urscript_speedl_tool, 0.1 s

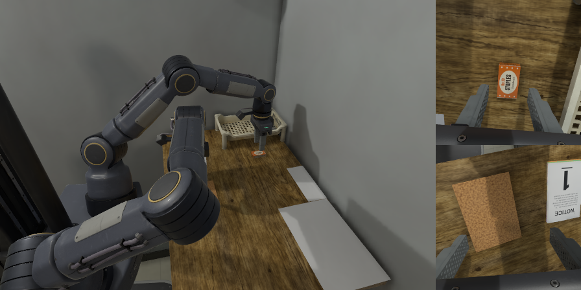R -86 540 655, -3 96 28, -8 -28 96, 101. L 150 594 868, 0 100 0, -21 0 98, 48. Base. Camera 1572, -1 57 82, 100 3 0

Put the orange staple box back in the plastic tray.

speedl(in_tool([0.000, 0.000, 0.000, 0.00, 0.00, 0.00]), a=5) # right
rq_move(21) # right
speedl(in_tool([0.006, 0.003, 0.090, 0.00, 0.00, 0.00]), a=5) # left
rq_move(165) # left
set_base([0.000, 0.000, 0.00])
